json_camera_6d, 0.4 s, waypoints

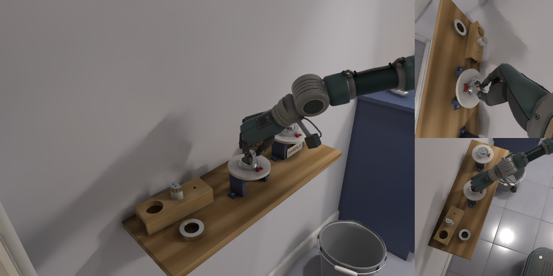R 120 39 845, -1 55 84, -99 12 -9, 1, tips 15 34 124, 16 57 126, 7 44 70, -9 40 62, -21 40 56. Camera 573, -7 -86 -50
{"arm": {"position": [0.120, 0.039, 0.845], "rotation": [0.147, 0.827, -0.543, -0.989, 0.117, -0.089], "gripper": 0.001, "thumb": [0.015, 0.034, 0.124], "index": [0.016, 0.057, 0.126], "middle": [0.007, 0.044, 0.070], "ring": [-0.009, 0.040, 0.062], "little": [-0.021, 0.040, 0.056]}}

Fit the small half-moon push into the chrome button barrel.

{"arm": {"position": [0.120, 0.038, 0.844], "rotation": [0.180, 0.818, -0.547, -0.984, 0.143, -0.109], "gripper": 0.000, "thumb": [0.016, 0.043, 0.122], "index": [0.018, 0.046, 0.122], "middle": [0.007, 0.044, 0.065], "ring": [-0.010, 0.041, 0.058], "little": [-0.021, 0.041, 0.053]}}
